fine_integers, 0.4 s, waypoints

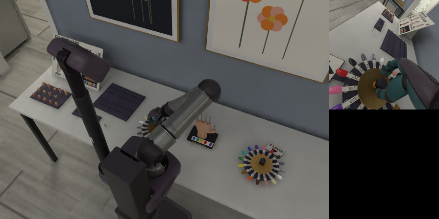R 385 238 93, 1 0 -100, 2 100 0, 40, tips 15 19 124, 24 74 126, 6 74 125, -10 40 66, -21 39 60. Base. Camera -407 -444 1501, 50 38 -78, 57 -82 -4
38539,23756,9263,370,31353,-69,4012,1474,1928,12439,2357,7441,12564,612,7438,12513,-984,3978,6618,-2110,3879,5973,0,0,0

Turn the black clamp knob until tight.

38857,23435,9215,-14656,27807,-19,3959,1469,1939,12440,2360,7416,12517,563,7468,12512,-989,3984,6613,-2124,3923,5939,6,3,-1
